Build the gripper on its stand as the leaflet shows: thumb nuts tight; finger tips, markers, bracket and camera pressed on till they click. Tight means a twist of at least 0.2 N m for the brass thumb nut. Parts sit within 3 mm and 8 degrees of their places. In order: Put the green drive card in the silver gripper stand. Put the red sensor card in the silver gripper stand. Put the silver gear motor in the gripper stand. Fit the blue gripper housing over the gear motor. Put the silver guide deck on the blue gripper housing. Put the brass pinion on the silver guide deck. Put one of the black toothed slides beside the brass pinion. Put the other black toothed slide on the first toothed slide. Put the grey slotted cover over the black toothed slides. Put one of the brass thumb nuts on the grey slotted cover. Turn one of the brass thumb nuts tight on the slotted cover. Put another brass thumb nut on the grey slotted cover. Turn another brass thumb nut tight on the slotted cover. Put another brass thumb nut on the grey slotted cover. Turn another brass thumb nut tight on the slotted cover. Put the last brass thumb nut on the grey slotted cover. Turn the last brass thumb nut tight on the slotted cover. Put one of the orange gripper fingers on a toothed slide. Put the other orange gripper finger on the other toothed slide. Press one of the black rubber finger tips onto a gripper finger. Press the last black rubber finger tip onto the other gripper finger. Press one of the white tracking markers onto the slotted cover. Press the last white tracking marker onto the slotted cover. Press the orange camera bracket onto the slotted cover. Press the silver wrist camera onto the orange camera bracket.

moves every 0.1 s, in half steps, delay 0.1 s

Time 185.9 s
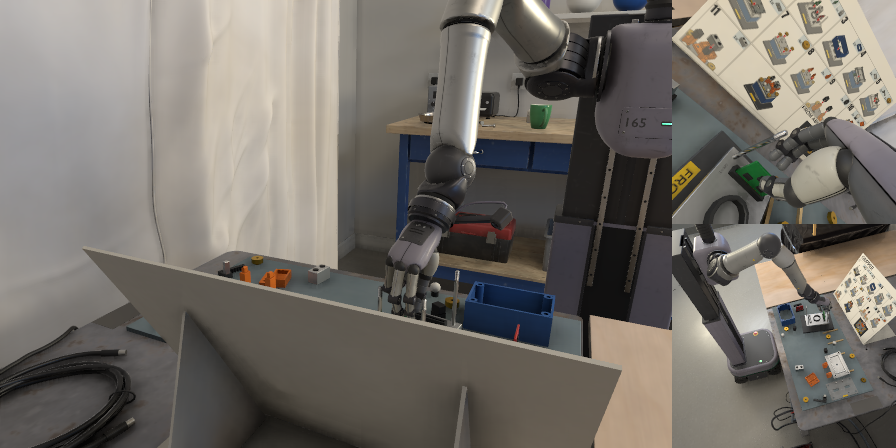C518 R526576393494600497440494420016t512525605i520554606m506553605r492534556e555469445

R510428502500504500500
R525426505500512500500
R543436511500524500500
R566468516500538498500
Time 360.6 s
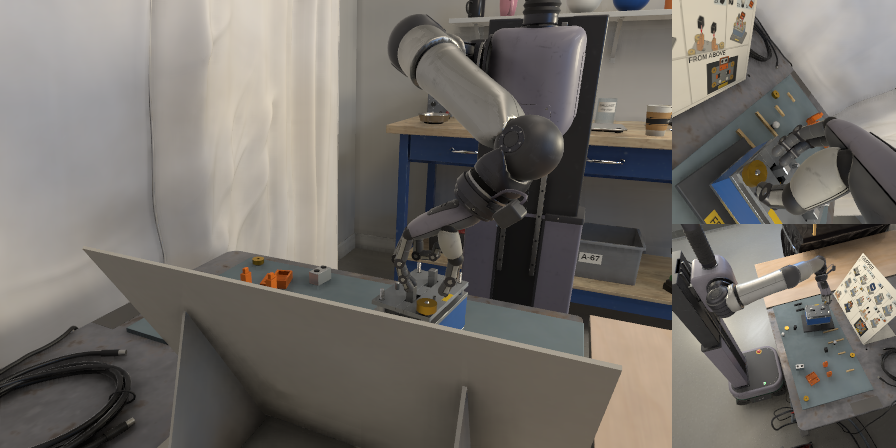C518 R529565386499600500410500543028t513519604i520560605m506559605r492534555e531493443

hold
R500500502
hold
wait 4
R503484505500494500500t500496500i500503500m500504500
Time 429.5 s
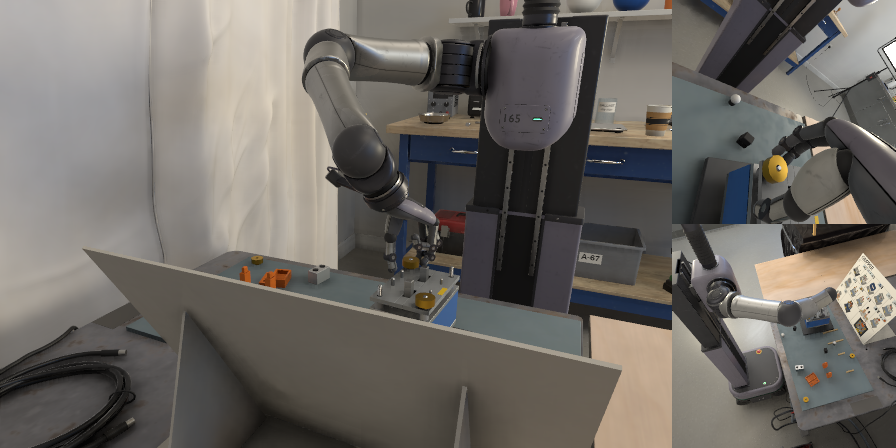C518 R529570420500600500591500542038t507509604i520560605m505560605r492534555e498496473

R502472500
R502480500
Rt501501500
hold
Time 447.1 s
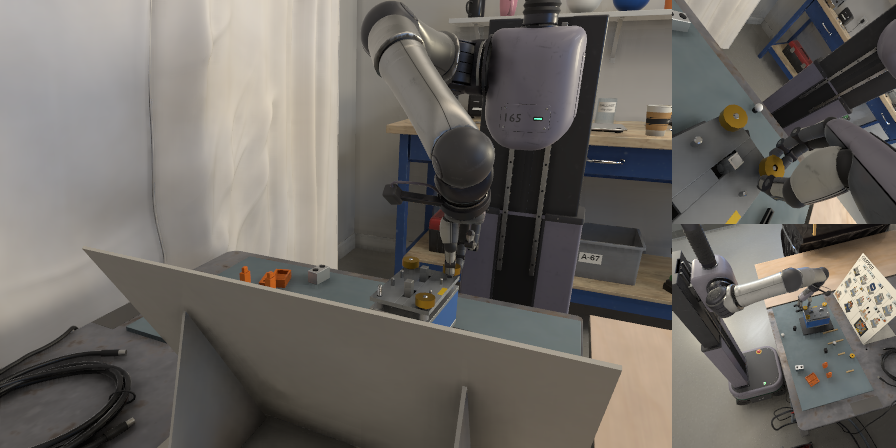C518 R543570412499600500546501589018t514524605i520555605m506554605r492536547e519489451

R497498504500632500500e411518588
R499498504500632498500
R499498504498634498500
R499498504498630498500
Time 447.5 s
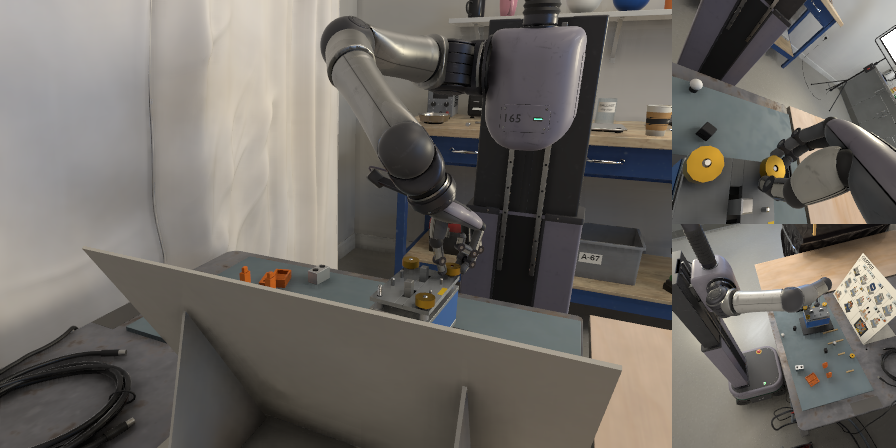C518 R543570412499600500596501529018t513524605i519555606m506554605r492536547e504492465

R501496504498612498500
R501498504500586498500t503513496i499490497m500496499
R501498504500552498500t501504499i500497499m500498499
Rt500499500i500501500m500501500
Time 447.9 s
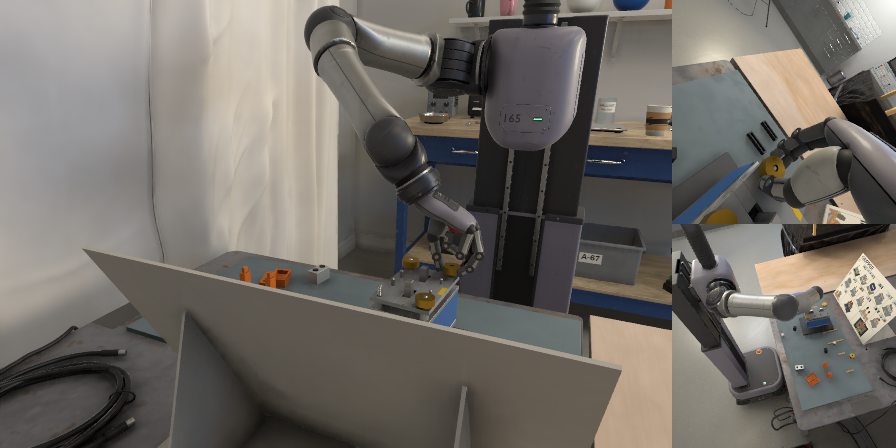C518 R543570412499600500592501462018t513525605i519555606m506554605r492536547e498486476

R504498503500508500500t500498500i500502500m500502500
Rt501497500i499503500m500503500
Rt501496500i499504500m500504500
Rt500496500i500503500m500504500r500499504
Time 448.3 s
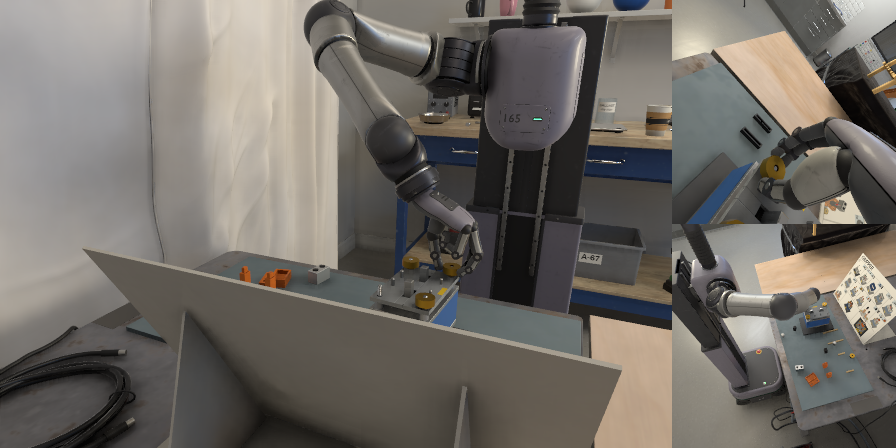C518 R543570412500600500588500452023t513522605i519558606m506557605r492536547e498484477

R502498500i501501500
Rm499500500r500500505
Rm500499500r500499505
hold
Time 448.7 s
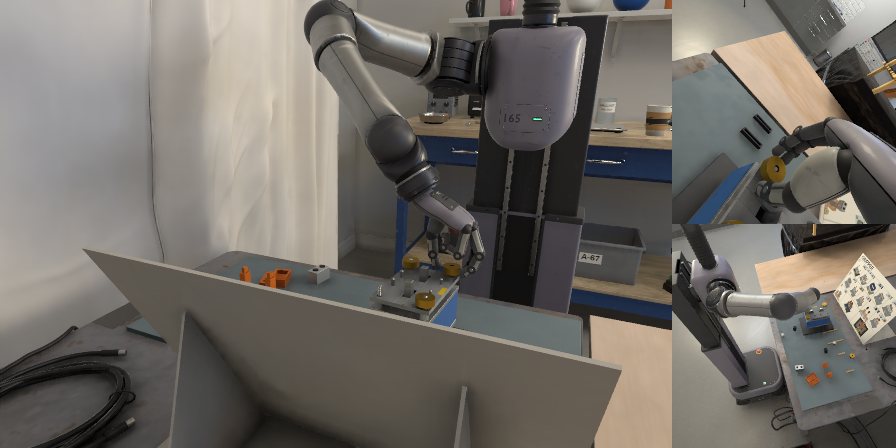C518 R543570413500600500588500452029t513519605i520561606m505561605r492535551e498484477

Rr500499503
hold
Rt499500500
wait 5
R500500498
hold
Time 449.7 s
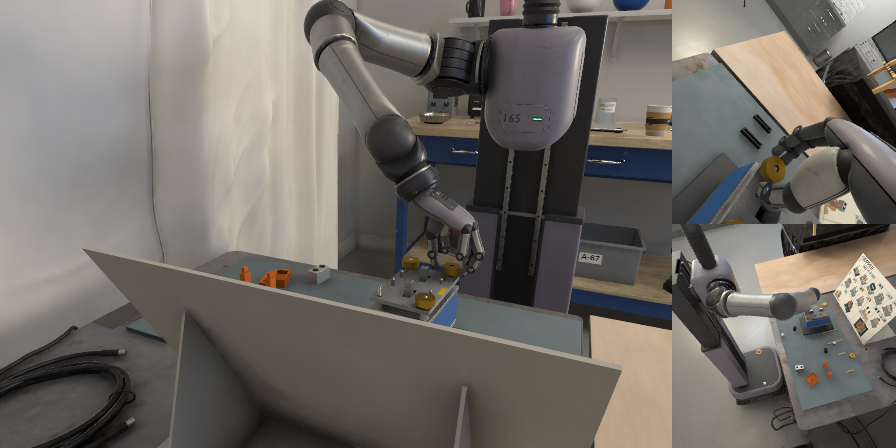C518 R543569413500600500588500452029t512519605i520560606m506560605r492534555e498484477

hold
hold
hold
R504488501500478500500
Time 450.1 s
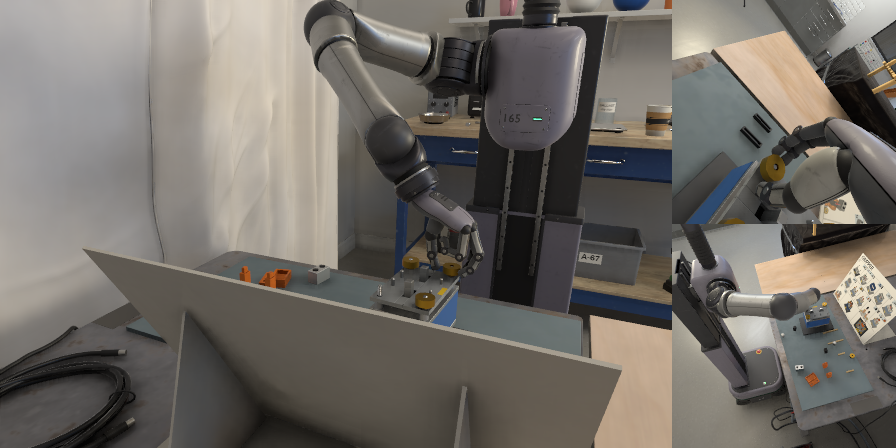C518 R542570412500600500588500452029t512519605i520560606m506560605r492534555e498484477

R504480501500452500500
R502474500500416500500
R500474498500390500500
R502480498502372500500
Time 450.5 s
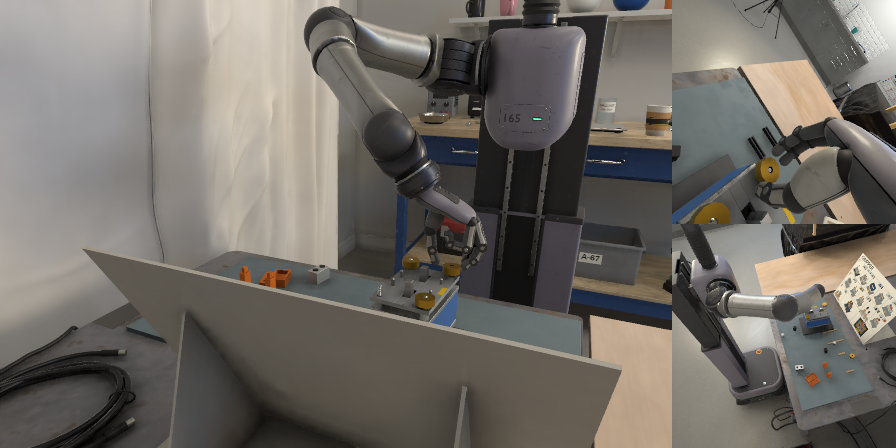C518 R542567412499600500599501484029t512519605i520560606m506560605r492534555e498487476

R504488499502366500500
R504494499502366500500
R504498499502366500500
R504498501502366500500
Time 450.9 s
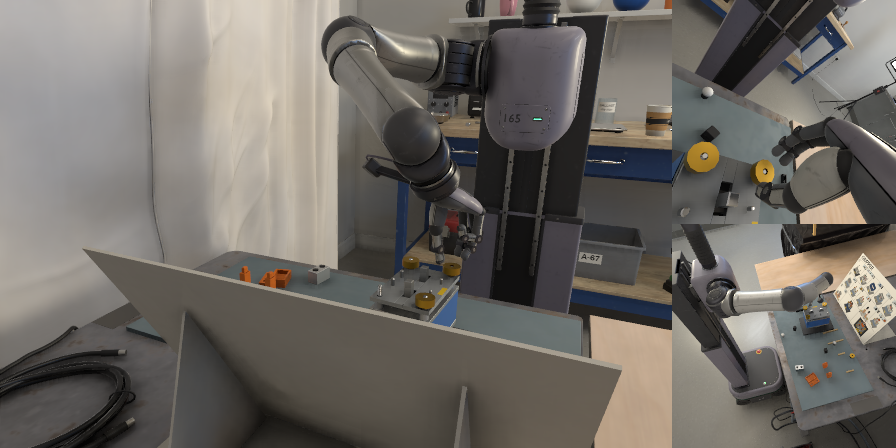C518 R542565412500600500580501560029t512519605i520560606m506560605r492534555e506492462

R504498501502366500500
R504498501502364500500
R504498501502364502500
R504498501500364502500
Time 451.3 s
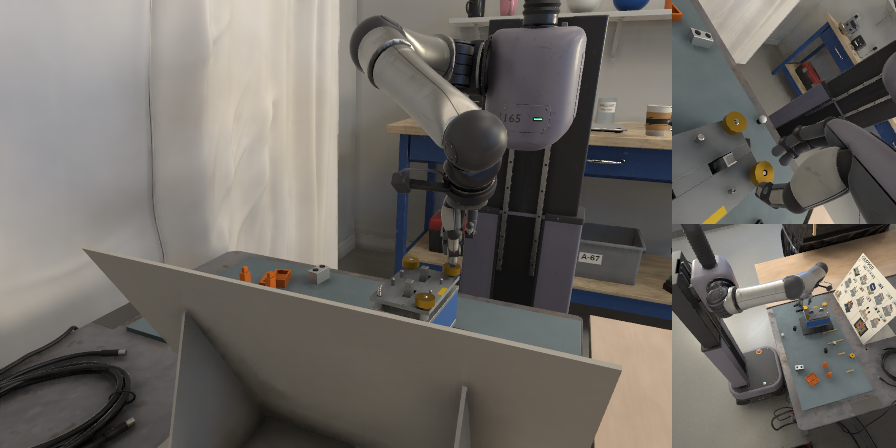C518 R543565412500600500511500599029t512519605i520560606m506560605r492534555e517493452

R502498500500366502500
R502498502500366500500
R502498502502366500500
R502498502502366500500
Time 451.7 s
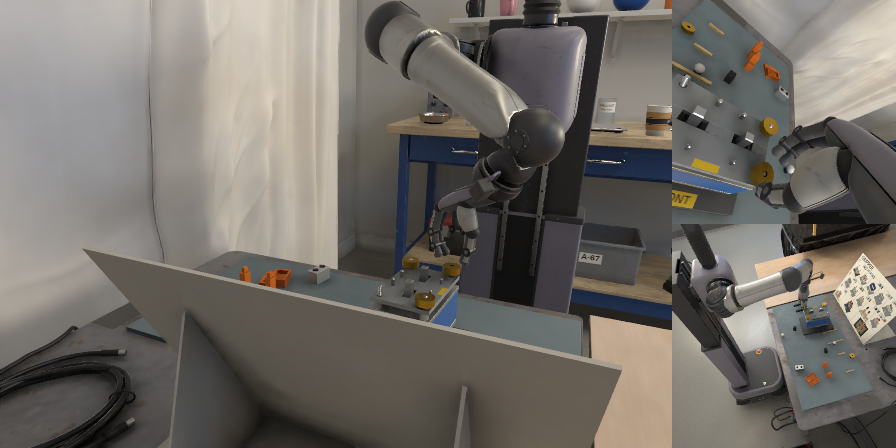C518 R543565412500600500435500576029t512519605i520560606m506560605r492534555e523488449

R504498501502366500500
R502498502500366500500
R502498502500366500500
R502498502500366500500
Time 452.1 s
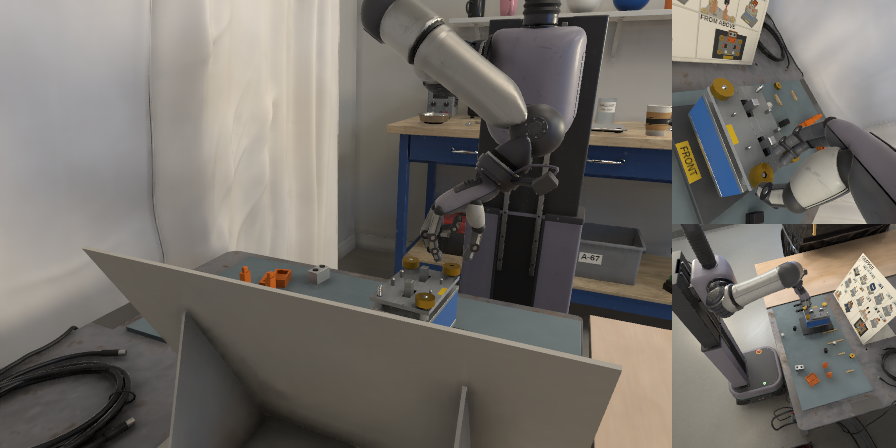C518 R543565412500600500400500504029t512519605i520560606m506560605r492534555e521480452

R504498503500366500500
R504498503500366500500
R502498502500366500500
R502500502500366500500e438486581
